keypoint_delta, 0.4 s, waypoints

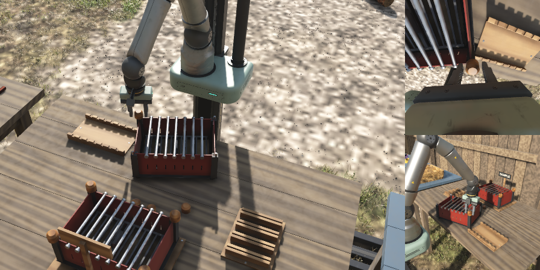R -205 1046 1231, 0 99 12, -100 0 -1, 44. Base. Camera 1189, 2 68 73, 100 -3 0

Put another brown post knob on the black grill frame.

R501460485500501497500501499 B500500500
